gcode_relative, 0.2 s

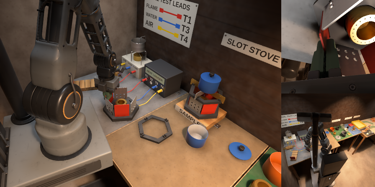R 266 214 938, 0 -1 -100, 67 -74 0, 1. Base. Camera 88 -449 1485, 36 70 -62, 90 -43 4

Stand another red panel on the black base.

G91 G1 X0.0 Y0.0 Z0.0 A0.0 B0.0 C0.0 S14.0
